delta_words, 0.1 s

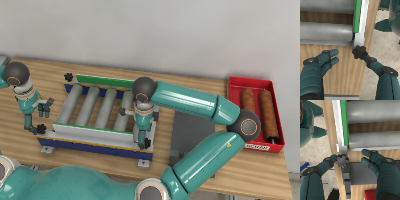R -15 795 545, -1 100 0, 15 0 99, 59, tips 0 -40 146, 12 36 146, -12 36 146. L -393 796 605, 0 100 -1, -15 -1 -99, 59, tips 0 41 146, 12 -36 146, -12 -36 147. Base. Camera 920, 1 74 67, 100 -1 0

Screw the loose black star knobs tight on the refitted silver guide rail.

R left 6 down 1 away 20 tipaway 0 close 13t500503500i500500500m500500500 L left 4 away 19 close 13t500496500i500500500m500500500 B500500500
